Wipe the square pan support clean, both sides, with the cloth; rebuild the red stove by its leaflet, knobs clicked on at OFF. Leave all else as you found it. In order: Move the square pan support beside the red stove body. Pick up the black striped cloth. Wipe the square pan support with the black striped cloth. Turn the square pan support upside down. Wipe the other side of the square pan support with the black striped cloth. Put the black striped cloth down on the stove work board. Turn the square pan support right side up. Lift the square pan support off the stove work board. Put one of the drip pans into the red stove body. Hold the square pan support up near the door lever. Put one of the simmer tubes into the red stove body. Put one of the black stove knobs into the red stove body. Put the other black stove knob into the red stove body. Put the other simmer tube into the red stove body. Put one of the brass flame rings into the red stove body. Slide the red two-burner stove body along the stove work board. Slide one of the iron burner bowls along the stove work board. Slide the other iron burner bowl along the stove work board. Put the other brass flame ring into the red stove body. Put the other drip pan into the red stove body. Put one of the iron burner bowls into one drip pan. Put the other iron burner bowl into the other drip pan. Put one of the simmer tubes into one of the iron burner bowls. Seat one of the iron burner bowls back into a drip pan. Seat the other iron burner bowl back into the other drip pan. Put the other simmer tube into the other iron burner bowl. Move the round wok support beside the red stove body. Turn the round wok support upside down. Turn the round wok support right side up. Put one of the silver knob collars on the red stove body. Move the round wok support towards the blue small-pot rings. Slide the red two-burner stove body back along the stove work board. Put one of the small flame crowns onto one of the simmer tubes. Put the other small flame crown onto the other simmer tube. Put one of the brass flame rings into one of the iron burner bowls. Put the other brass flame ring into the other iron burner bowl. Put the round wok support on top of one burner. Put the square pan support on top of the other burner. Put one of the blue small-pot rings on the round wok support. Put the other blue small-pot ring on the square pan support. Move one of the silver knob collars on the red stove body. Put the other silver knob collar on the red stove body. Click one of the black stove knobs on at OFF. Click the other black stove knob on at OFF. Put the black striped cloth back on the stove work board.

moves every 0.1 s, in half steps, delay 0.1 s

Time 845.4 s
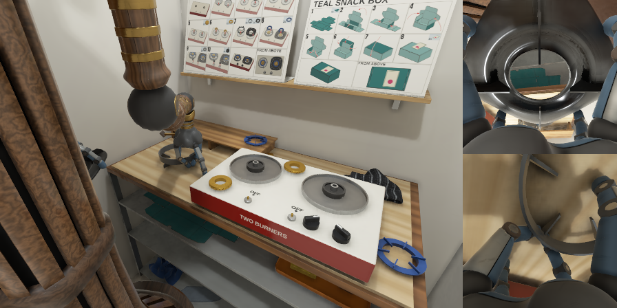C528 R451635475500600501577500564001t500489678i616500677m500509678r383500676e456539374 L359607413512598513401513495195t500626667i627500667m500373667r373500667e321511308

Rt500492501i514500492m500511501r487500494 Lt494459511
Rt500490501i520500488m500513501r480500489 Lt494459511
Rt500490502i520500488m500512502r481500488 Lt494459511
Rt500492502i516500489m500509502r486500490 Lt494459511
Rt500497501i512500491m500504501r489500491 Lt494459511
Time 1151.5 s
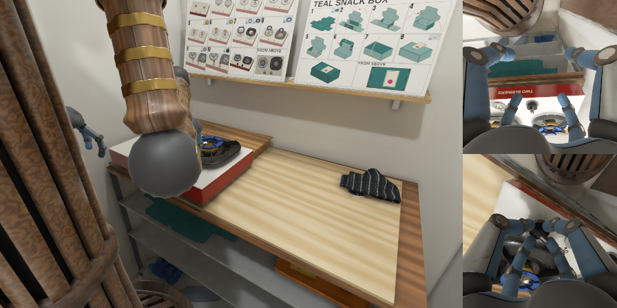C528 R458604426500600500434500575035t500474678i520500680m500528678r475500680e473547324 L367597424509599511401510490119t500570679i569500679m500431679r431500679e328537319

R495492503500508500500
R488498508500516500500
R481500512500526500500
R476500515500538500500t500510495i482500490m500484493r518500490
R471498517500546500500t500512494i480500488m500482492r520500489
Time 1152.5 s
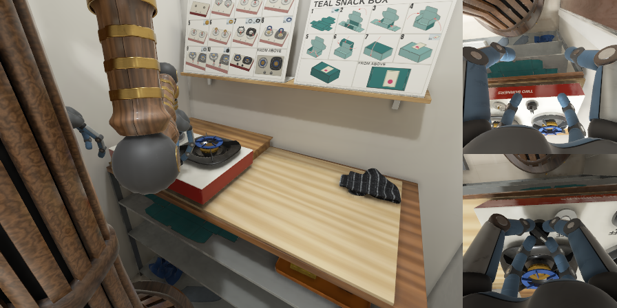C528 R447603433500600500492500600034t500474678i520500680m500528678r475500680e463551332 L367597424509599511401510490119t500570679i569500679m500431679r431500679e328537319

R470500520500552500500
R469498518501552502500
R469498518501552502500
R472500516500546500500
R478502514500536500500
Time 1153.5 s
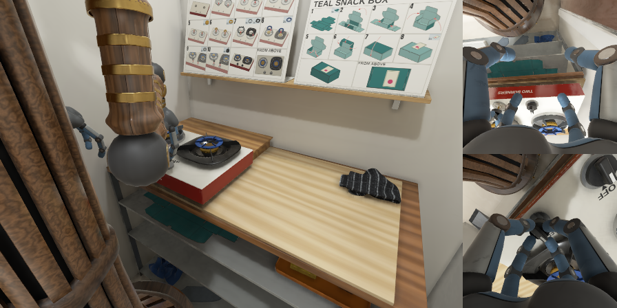C528 R435604441500600500556500583034t500474678i520500680m500528678r475500680e456554341 L367597425509599511401510490119t500570679i569500679m500431679r431500679e328537319

hold
hold
R500502500t500510495
R500504500
R499508498
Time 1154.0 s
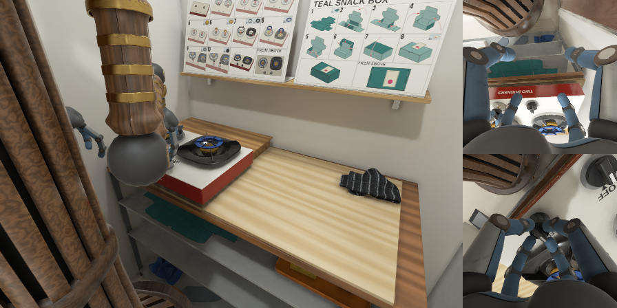C528 R435604441500600500556500583035t500474678i520500680m500528678r475500680e456554341 L367597424509599511401510490119t500570679i569500679m500431679r431500679e328537319

R497510499
R497512499
R500512500
R499512498
R499510498
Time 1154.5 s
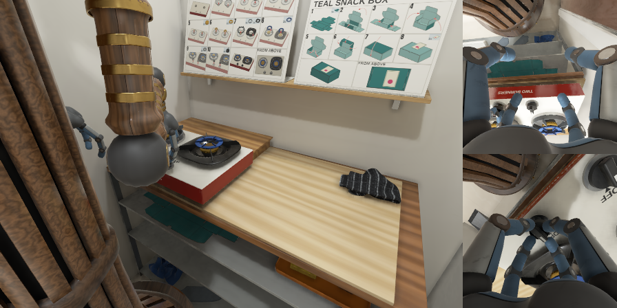C528 R435607441500600500556500583035t500474678i520500680m500528678r475500680e456554341 L367597424509599511401510490119t500570679i569500679m500431679r431500679e328537319

R500508500
R502508499
Rt500511495i482500490m500485493r518500490
R500508500t500512494i480500488m500483491r520500489
Rt500514493i477500487m500481490r522500487
Ri477500486m500480490r524500487
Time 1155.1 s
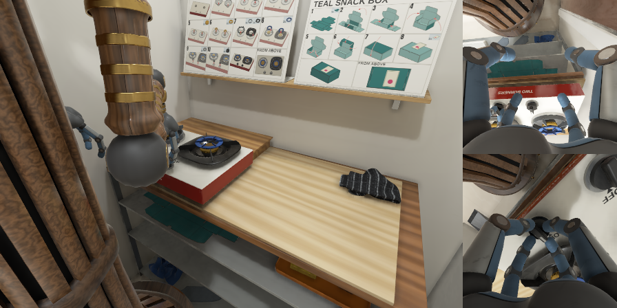C528 R435609441500600500556500583034t500474678i520500679m499528678r475500679e456554341 L367597424509599511401510490119t500570679i569500679m500431679r431500679e328537319

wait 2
R501510497
R501512497
R502516499
R502520499
R501522497
R501524497
hold
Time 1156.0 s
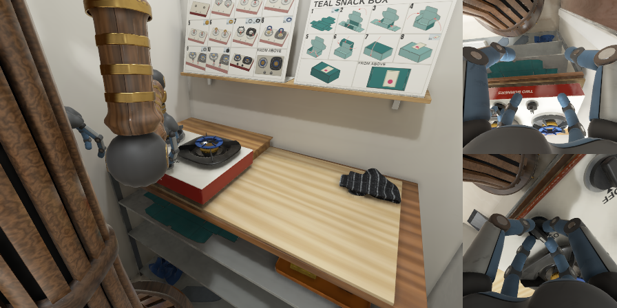C528 R435609441500600500556499583034t500474678i520500679m499528678r475499679e456554341 L367597424509599511401510490119t500570679i569500679m500431679r431500679e328537319

hold
hold
R502520499
R502516499
R502508499
R502502499
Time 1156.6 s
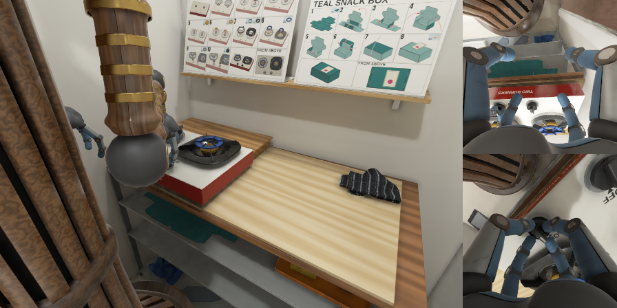C528 R435609441501600500556500583034t500474678i521500679m499528678r475499679e456554341 L367597424509599511401510490119t500570679i569500679m500431679r431500679e328537319

R502498499
R501494497
Rt500512494i480500488m501483492r520501489
Rt500513494i477500487m501481491r522501488
Rt500514493i476500486m500480490r523500487
hold
Rt500518490i471500481m500474485r529500482
Rt500529481i456500465m500459471r544500467
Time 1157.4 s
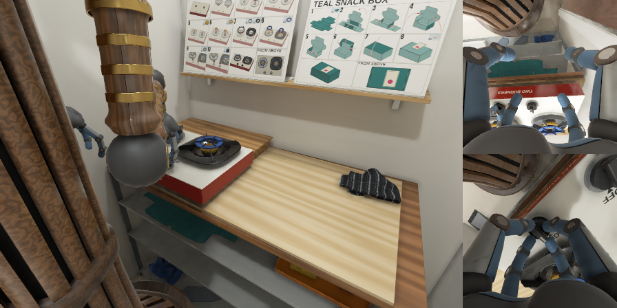C528 R435609441500600500556500583033t500475678i520500679m499527677r475499680e456554341 L367597425509599511401510490119t500570679i569500679m500431679r431500679e328537319

R502496499t500537474i448500452m500450460r552500454
R502498499i447500452r553500454
Rt500528482i457500466m501460472r544500468
Rt500510495i483500491m500485493r517500492
Rt500499500i501500500m500501500r499500500
Rt500499500i502500500m500501500r498500500
Rt500499500i503500500m500502500r497500500
R499500498t500498499i503500500r496500500
Rt500495500i507500500m500505500r493500500
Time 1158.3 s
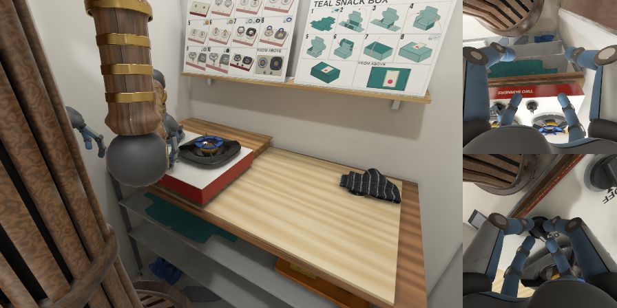C528 R435609441500600500556500583039t500472678i522500679m499530678r473499680e456554341 L367597424509599511401510490119t500570679i569500679m500431679r431500679e328537319

Rt500491500i513500499m500508500r491500499
Rt500494501i512500500r493501500
Ri508500500m500504501
R500498500m501500501
R502486499r499500500
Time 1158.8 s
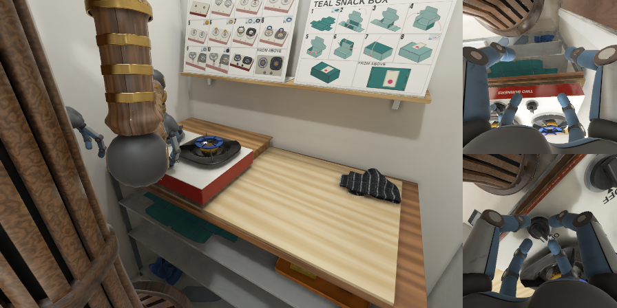C528 R435609441500600500556500583054t500464679i535500679m499538679r465500679e456554341 L367597424509599511401510490119t500570679i569500679m500431679r431500679e328537319

R502472499
R499466498m500499500
R501468497t500497500i503500500m500502500r497500500
R512476501t500492500i508500500m500508500r492500500
R527488500501498497500t500487500i514500500m500513500r487500500
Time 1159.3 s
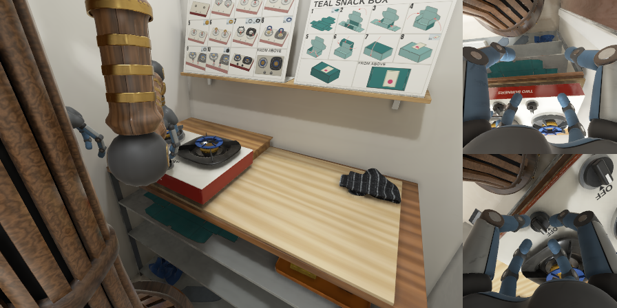C528 R435602441500600500556500583056t500462679i537500679m500537679r463500679e456554342 L367597424509599511401510490119t500570679i569500679m500431679r431500679e328537319

R548490502504496495500t500485500i516500500m500516500r484500500
R571486502506494495500
R590482501507492492500
R602480502507492492500
R606486502505492493500
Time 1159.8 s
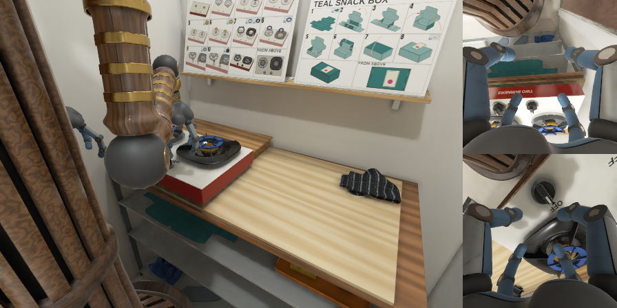C528 R453598442505600505551493586089t500446679i554500679m500554679r446500679e457553338 L367597424509599511401510490119t500570679i569500679m500431679r431500679e328537319

R609490503505494493500
R609496503502494495500
R607502504500494496500
R608506505498496496500
R610506504498496496500
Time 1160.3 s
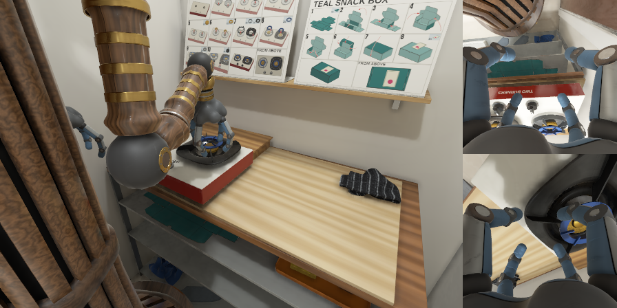C528 R483597443508599507545490589090t500445679i555500679m500555679r445500679e457553339 L367597424509599511401510490119t500570679i569500679m500431679r431500679e328537319

R609506503498496496500
R607508504498496496500
R609508503496496497500
R609506503496496497500
R608506501498496496500
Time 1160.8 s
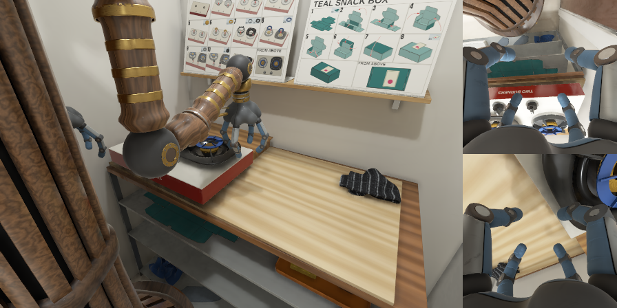C528 R514599444508600505541492591090t500445679i555500679m500555679r445500679e458556351 L367597424509599511401510490119t500570679i569500679m500431679r431500679e328537319

R607508499500496496500
R606512493500496496500
R605514485500496496500
R604516479
R604516474500498496500
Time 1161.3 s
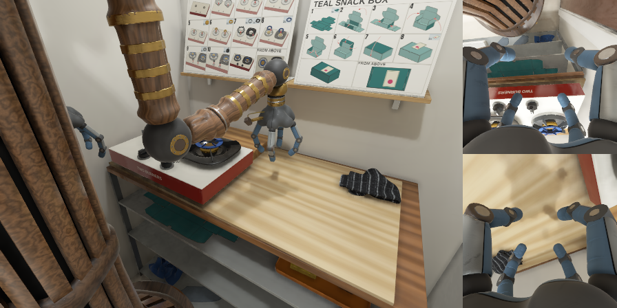C528 R543602441509599505537492592090t500445679i555500679m500555679r445500679e462556368 L367597425509599511401510490119t500570679i569500679m500431679r431500679e328537319

R604518474499496494500
R605518473499496494500
R605518473
R603516472502498495500e539482568
R603516472501496493500
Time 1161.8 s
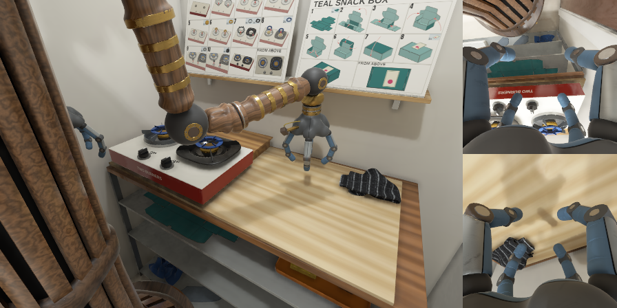C528 R572608434510599505534491594090t500445679i555500679m500555679r445500679e470554386 L367597425509599511401510490119t500570679i569500679m500431679r431500679e328537319

R604516474
R604516474499498494500
R604516474499496494500
R603518472
R600518476499498494500
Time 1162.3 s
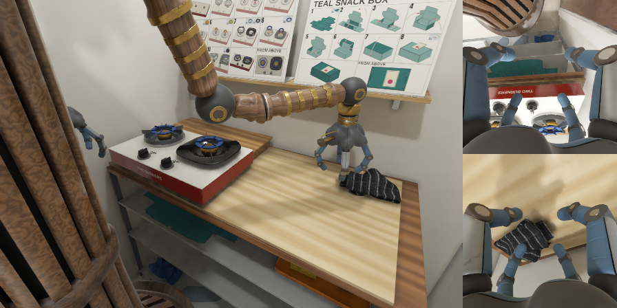C528 R600614427512599506530490595090t500445679i555500679m500555679r445500679e487546402 L367597425509599511401510490119t500570679i569500679m500431679r431500679e328537318

R590518483499498494500
R578520489
R560520499500500496500
R545518504
R529512503
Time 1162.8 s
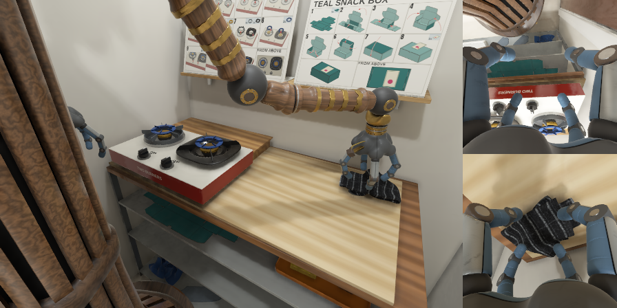C528 R622620424514599507528490595090t500445679i555500679m500555679r445500679e509535406 L367597425509599511401510490119t500570679i569500679m500431679r431500679e328537318

R517506503
hold
R500498500
hold
hold
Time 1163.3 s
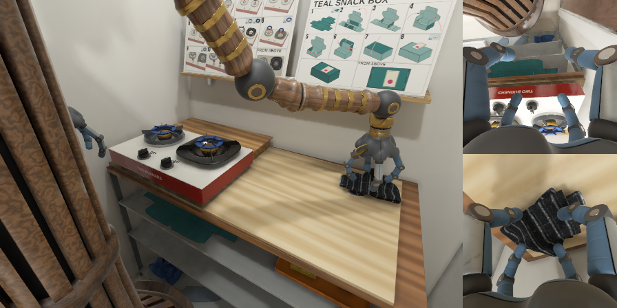C528 R625622425515599506529490595090t500445679i555500679m500555679r445500679e514531406 L367597425509599511401510490119t500570679i569500679m500431679r431500679e328537318

hold
hold
R496496497
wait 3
R503502501t500505500i495500500m500495500r505500500
R508508507501500497500t500510497i486500496m500486496r514500496
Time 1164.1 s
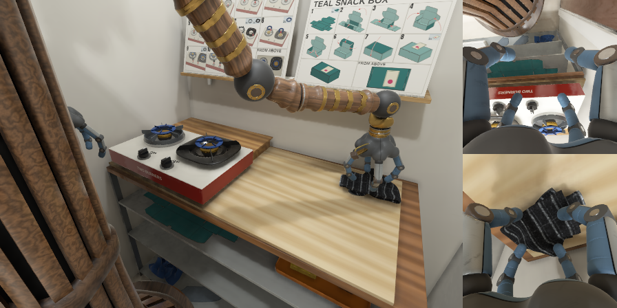C528 R625622425515599506529490595089t500446679i555500679m500555679r445500679e513532406 L367597425509599511401510490119t500570679i569500679m500431679r431500679e328537318

R514514511t500501500i498500500m500498500r502500500
R516520514501500497500t500505499i492500498m500492498r508500498
R514518513500500496500t500498502i504500502m500504502r496500502
R509510509t500499501
R502504504501500497500r496500501
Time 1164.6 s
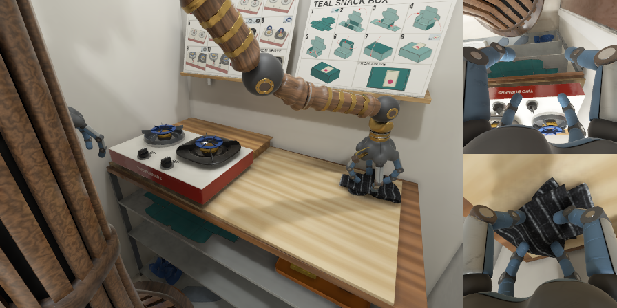C528 R630627428517598506528489595076t500452679i547500678m500547678r453500678e519528406 L367597425509599511401510490119t500570679i569500679m500431679r431500679e328537318

R500498500
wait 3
Ri502500500
R497498499
R497500499
R497502499
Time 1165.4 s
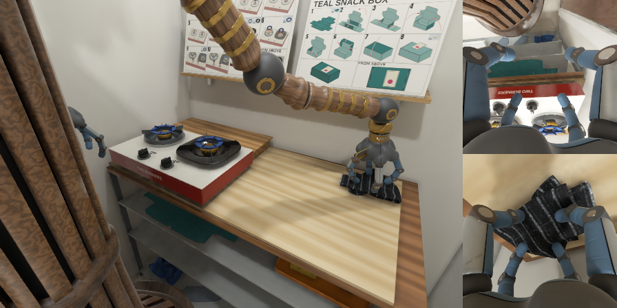C528 R630628429518598507528488595080t500450679i550500679m500550679r451500679e519527406 L367597425509599511401510490119t500570679i569500679m500431679r431500679e328537318

R498504496
R498506496
R497508499
R497508499
R496510497i502500501
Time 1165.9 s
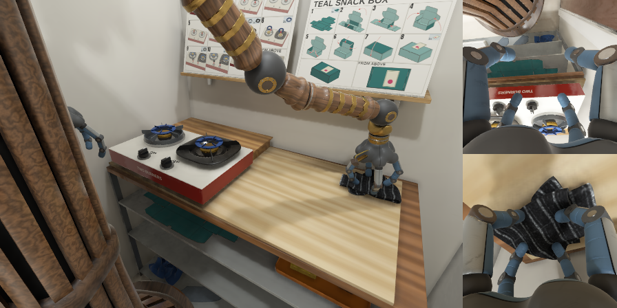C528 R630630429518598507528488595080t500450679i549500678m500550679r451500679e520527406 L367597425509599511401510490119t500570679i569500679m500431679r431500679e328537318

R496512497r499500500
R497512499
R497496499
Ri504500502
Rr499500501
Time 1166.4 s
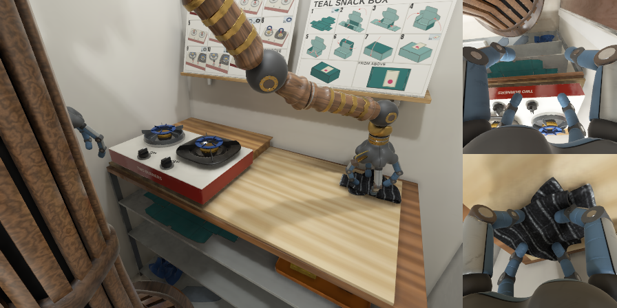C528 R630630429517598507528488595080t500450679i549500678m500550679r451500678e522526405 L367597425509599511401510490119t500570679i569500679m500431679r431500679e328537318

hold
Ri504499502
hold
Rt500504500i498500501m500496500r504500500
Rt500505500i495500500m500495500r506500500
R499504498t500505500i495500500m500494500
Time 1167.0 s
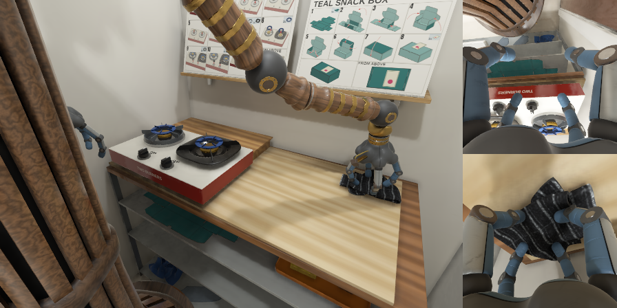C528 R630630429517598507528488595076t500452679i548500679m500548679r452500679e521526405 L367597425509599511401510490119t500570679i569500679m500431679r431500679e328537318

Rt500505500i495500500m500494500r506500500
R499500498t500505500i495500500m500494500r506500500
Rt500505500i495500500m500494500r506500500
R497502499t500505500i495499500m500494499r506500499
Rt500505500i495499500m500494499r507500499
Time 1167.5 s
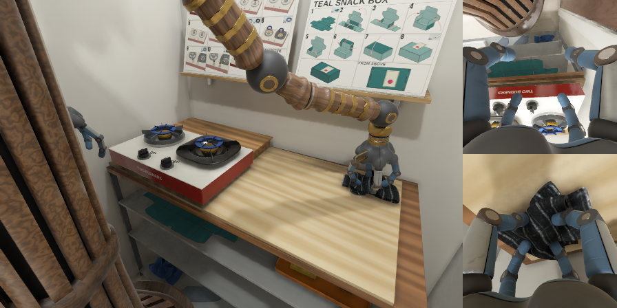C528 R630631429517598507528488595061t500460679i541501679m500540679r460500679e521526405 L367597425509599511401510490119t500570679i569500679m500431679r431500679e328537318

R496502497t500506500m500494500
Rt500506500i496500500m500495500r506500500
R499504498t500506500i496499501m500494500r505500500
Rt500507499i496499500m500493499r506500499
Rt500507499i495499500m500493499r507500499
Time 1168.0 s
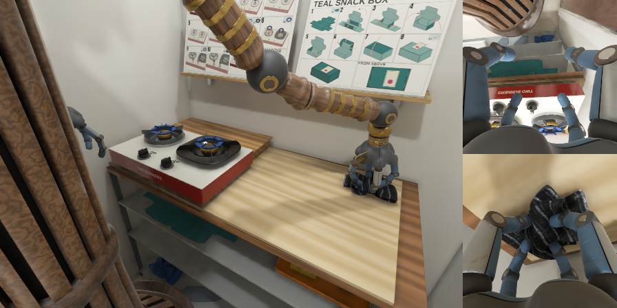C528 R630631429518598507528488595049t500467680i536501679m500535680r466500680e522526405 L367597425509599511401510490119t500570679i569500679m500431679r431500679e328537318

R496502497t500507499i494499500m500492499
Rt500504499r506500499
R496504497t500501499i499499500m500495499r507500499
Rm500497498r507500499
Rt500505498i495499498m500493497r505500498
Rt500521489i472499486m499470484r527500484
Rt500534479i454499470m499452467r545500467
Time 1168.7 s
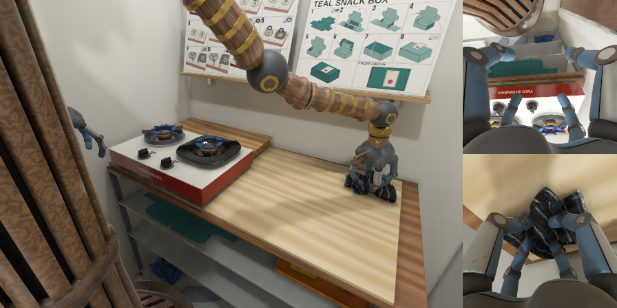C528 R630631429518598507528488595043t500469680i534501679m501532680r470500680e522526405 L367597425509599511401510490119t500570679i569500679m500431679r431500679e328537318

Rt500538473i449499460m499447457r551500457
R496502497i453499462m499451459r547500460
Rt500533477i455499464r546499462
Ri455499464m499453460
hold
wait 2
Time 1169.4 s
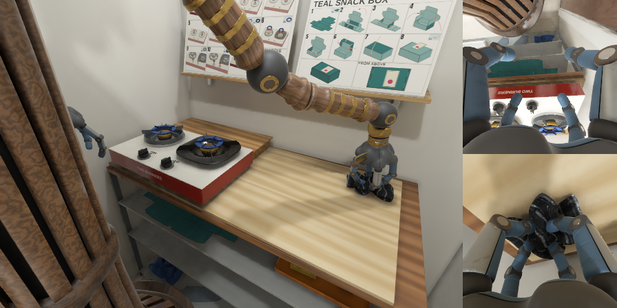C528 R630632429518598507528488595025t500478675i524501675m501523677r478501676e522526405 L367597425509599511401510490119t500570679i569500679m500431679r431500679e328537318

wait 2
R497496499
R496490497
R493484495
R491468491
R486452487500498500500
R480446474501498502500
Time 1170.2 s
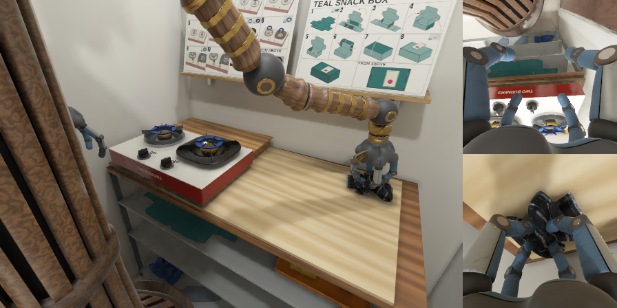C528 R630628428518598507528488595025t500478675i524501675m501523677r478501676e518528406 L367597425509599511401510490119t500570679i569500679m500431679r431500679e328537318

R472450458499498503500
R462466439498496505500
R454480423498494505500
R450492411498492505500
R445498405496492506500
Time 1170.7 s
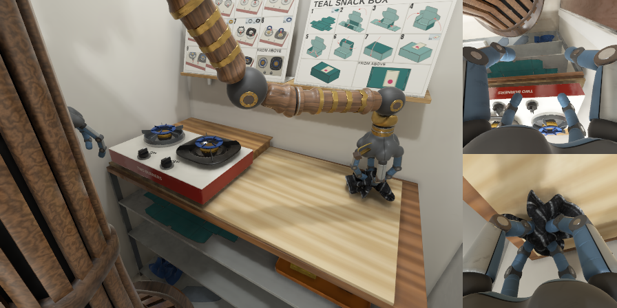C528 R621618415515599507526490596025t500478675i524501675m501523677r478501676e507537402 L367597425509599511401510490119t500570679i569500679m500431679r431500679e328537318

R443502401496492509500
R443502401496492509500
R445502402496492509500e469522466
R445502405497492508500e470520468
R450508415496494506500
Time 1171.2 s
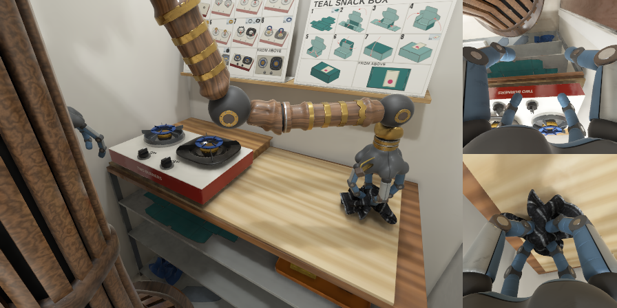C528 R607618389509600504519494598025t500478676i524502675m500523676r478500675e496546391 L367597425509599511401510490119t500570679i569500679m500431679r431500679e328537319

R457516425496496506500
R468528442498496505500m500453461
R475538456
R483540471
R487536480498498501500
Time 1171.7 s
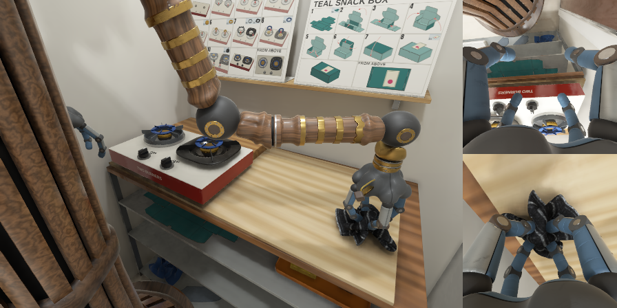C528 R596624371505600503516496599025t500478676i524502675m500522676r478500675e490550383 L367597424509599511401510490119t500570679i569500679m500431679r431500679e328537319

R492526488
R494514492
R495506496
hold
hold
